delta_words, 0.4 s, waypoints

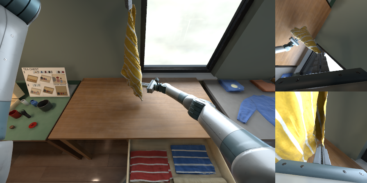R 0 622 710, -87 21 45, 46 0 89, 2. L -42 59 630, 0 79 62, -65 -47 60, 2. Base. Head 0 45. Camera 1578, 0 71 70, 100 0 0

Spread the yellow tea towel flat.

R right 0 close 2 L right 0 open 3 B500500500 E500499
